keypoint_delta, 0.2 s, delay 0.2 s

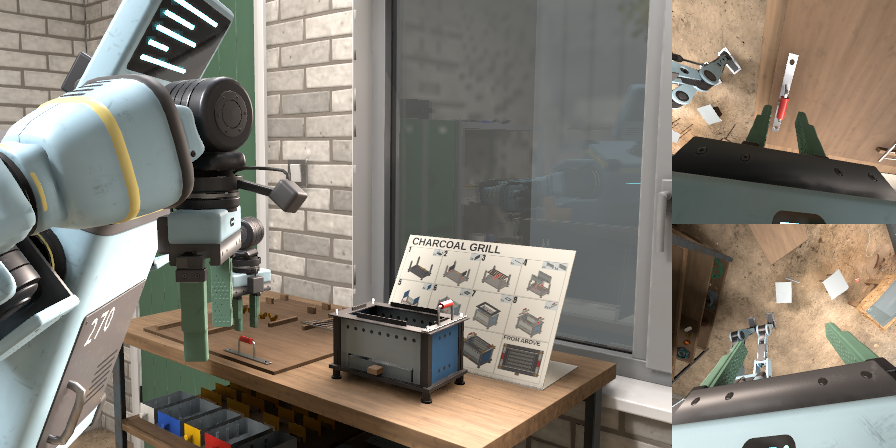R -124 177 650, 1 100 0, -3 0 -100, 110. L -204 396 1503, 0 100 -1, 68 1 73, 34. Base. Camera 482, 0 11 99, 100 0 0

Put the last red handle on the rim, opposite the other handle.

R500500500 L502532497 B500500500
